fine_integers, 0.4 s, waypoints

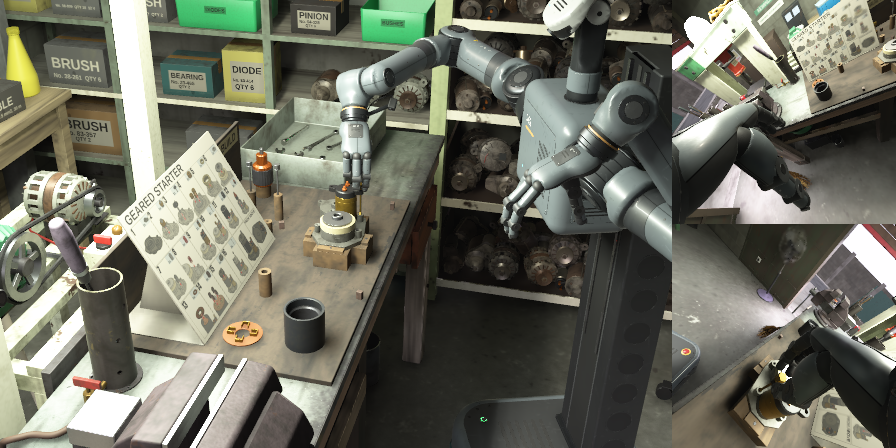R 479 -151 965, 2 4 -100, 10 99 5, 19, tips 17 29 123, 25 65 124, 6 65 124, -13 40 67. L 248 422 1176, 0 1 -100, -100 0 0, 96, tips 17 13 122, 29 -106 123, 6 -107 125, -18 -107 121. Base. Camera 676 1584 1848, -7 -87 -49, -100 8 -1
47895,-15116,96516,1592,31240,706,1920,1711,2900,12309,2512,6466,12436,560,6475,12422,-1309,4009,6664,24838,42226,117569,-22198,22192,116,9600,1692,1267,12195,2906,-10600,12348,560,-10692,12459,-1799,-10700,12100,0,0,0

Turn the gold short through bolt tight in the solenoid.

48093,-15254,96518,-9007,30185,652,1893,1719,2885,12310,2467,6387,12433,560,6404,12428,-1311,4009,6677,24839,42238,117562,-22203,22199,118,9600,1692,1266,12196,2906,-10599,12349,560,-10691,12459,-1799,-10700,12100,1,-1,2
